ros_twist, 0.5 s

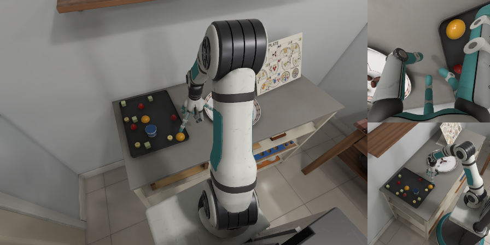R 519 -146 930, 0 -1 -100, 98 21 0, 50, tips 0 -33 146, 112 -36 130, 19 27 147, -19 27 147, -111 -36 131. Base. Camera 10 154 1639, 55 -26 -79, -43 -90 0

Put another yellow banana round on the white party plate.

twist: {linear: {x: -0.031, y: 0.218, z: 0.000}, angular: {x: 0.00, y: 0.00, z: 0.83}}
gripper: {position: 0.050}
thumb: {thumb_x: 0.000, thumb_y: 0.000, thumb_z: 0.000}
index: {index_x: 0.000, index_y: 0.000, index_z: 0.000}
middle: {middle_x: 0.000, middle_y: 0.000, middle_z: 0.000}
ring: {ring_x: 0.000, ring_y: 0.000, ring_z: 0.000}
little: {little_x: 0.000, little_y: 0.000, little_z: 0.000}
cmd_vel: {linear: {x: 0.000, y: 0.000}, angular: {z: 0.000}}
